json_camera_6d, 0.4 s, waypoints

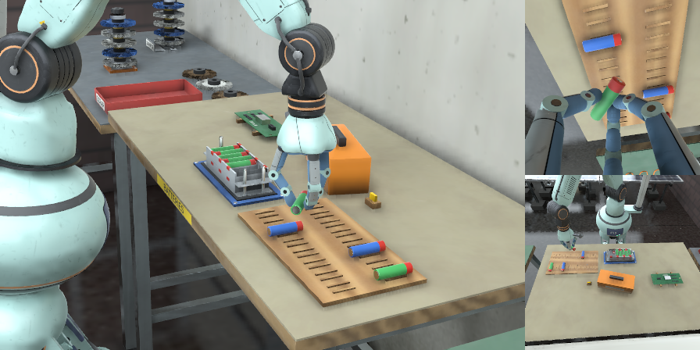R 73 41 1255, 1 93 35, 96 9 -27, 11, tips 0 -24 147, 6 5 146, -6 5 146. Base. Camera 629, 2 -92 -39
{"arm": {"position": [0.073, 0.041, 1.255], "rotation": [0.285, -0.344, 0.895, 0.959, 0.088, -0.271], "gripper": 0.011, "thumb": [0.000, -0.024, 0.147], "index": [0.006, 0.005, 0.146], "middle": [-0.006, 0.005, 0.146]}, "base": [0.000, 0.000, 0.000]}

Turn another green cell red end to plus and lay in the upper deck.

{"arm": {"position": [0.051, 0.019, 1.305], "rotation": [-0.345, -0.330, 0.879, 0.936, -0.188, 0.297], "gripper": 0.000, "thumb": [0.000, -0.011, 0.142], "index": [-0.005, -0.003, 0.138], "middle": [0.005, -0.003, 0.138]}, "base": [0.000, 0.000, 0.000]}
